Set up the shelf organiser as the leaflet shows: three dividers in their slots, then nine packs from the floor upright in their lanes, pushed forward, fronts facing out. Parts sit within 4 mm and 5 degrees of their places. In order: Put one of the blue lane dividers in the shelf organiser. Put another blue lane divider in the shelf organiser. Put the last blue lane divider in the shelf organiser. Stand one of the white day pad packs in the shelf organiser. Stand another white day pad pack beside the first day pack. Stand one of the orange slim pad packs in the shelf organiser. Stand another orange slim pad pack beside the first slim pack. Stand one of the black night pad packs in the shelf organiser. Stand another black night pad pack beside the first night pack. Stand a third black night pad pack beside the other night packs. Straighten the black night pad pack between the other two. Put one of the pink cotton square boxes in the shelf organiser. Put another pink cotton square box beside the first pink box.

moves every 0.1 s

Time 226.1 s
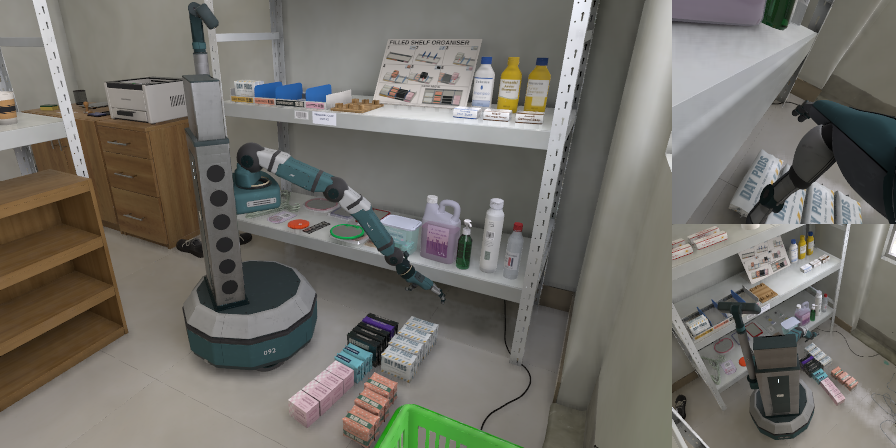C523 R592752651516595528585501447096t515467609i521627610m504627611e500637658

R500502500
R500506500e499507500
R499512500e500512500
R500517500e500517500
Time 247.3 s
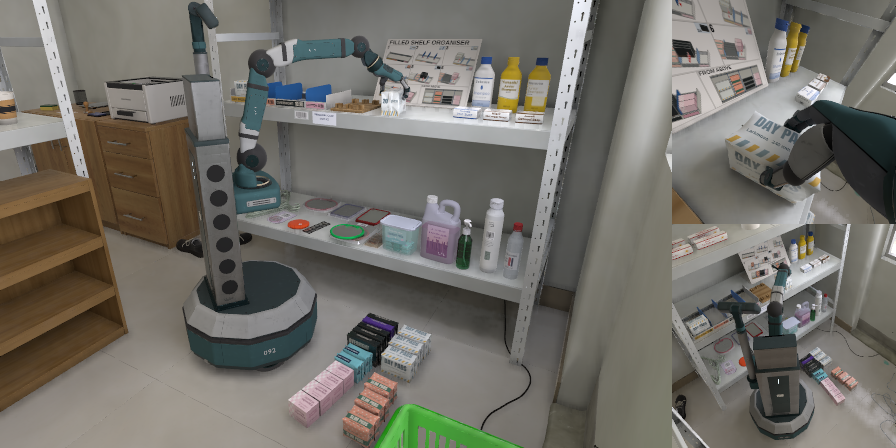C523 R558556707514590541595500469063t515507624i521585625m504585625e437524673

Rt501505500i500498500m500499500
Rt501509500i500495500m500498500
hold
hold
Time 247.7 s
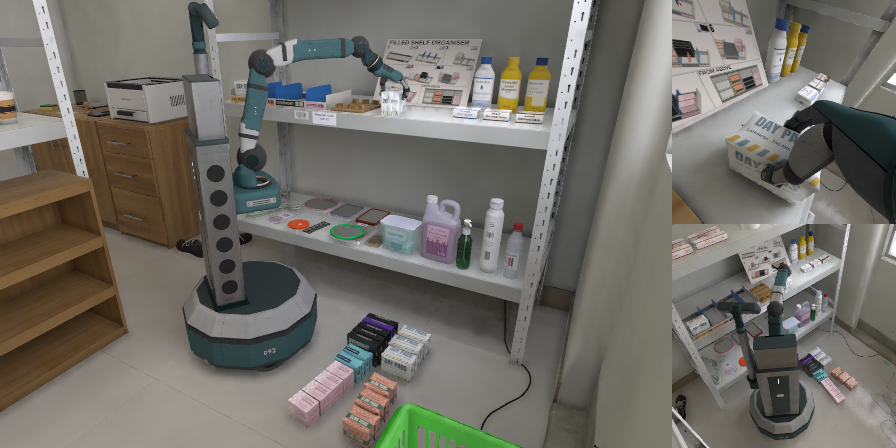C523 R558556707514590541595500469057t515511625i521582626m504584625e437524673

Rt500508500i500495500m500496500
hold
Ri500495499
Rt500507499i500495499m500496499
hold
R500498500t501508499i500495500m500495499
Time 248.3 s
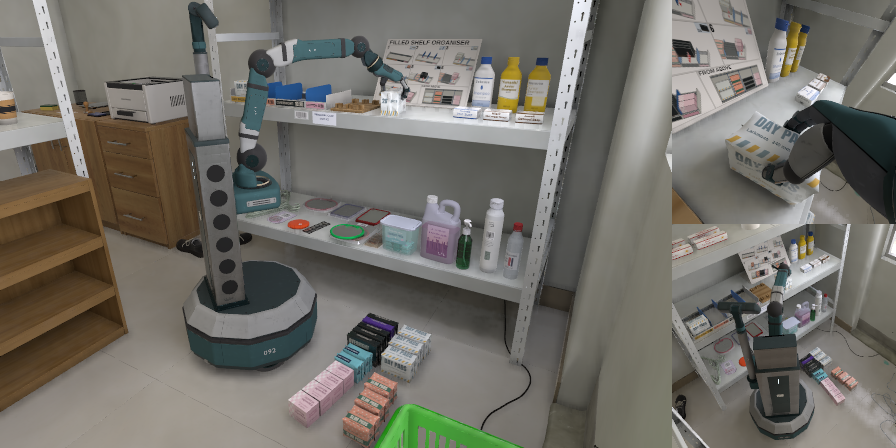C523 R558556707514590541595500469054t515513624i521580625m504583625e437524673

R500491500
R499482502i500495500
R498469506500499500500t501508500i500495500m500496500
R496459512500497500500m500496500
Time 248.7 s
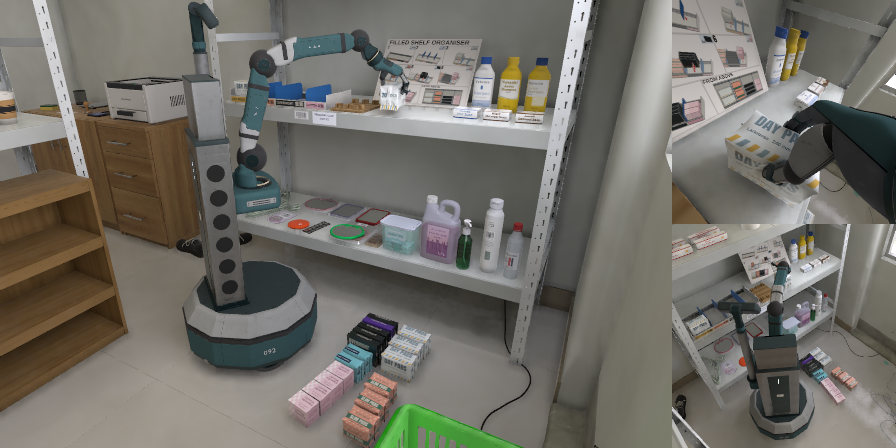C523 R558549708513590541595500469051t515514624i521579625m504581625e438524674

R492457523500495500500m500496500
R488463535500492500500t500508499i500495499m500496499
R484474547500490500500
R481484555500488500500t500507499
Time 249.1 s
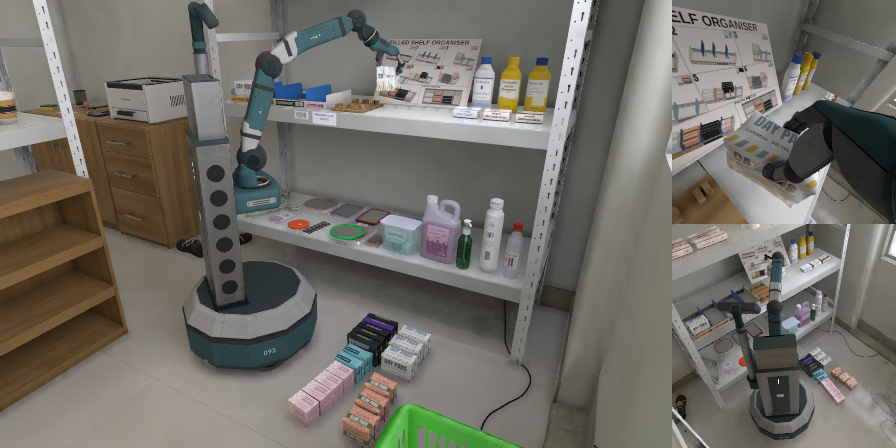C523 R553534721509590542598500479049t515515625i521577625m504580625e443525677

R478493559500487500500t500505499i500497500m500497500
R476498560500487500500t500504500i500498500
R473501559500487500500t500504500i500499500
R471501559500487500500t500504500
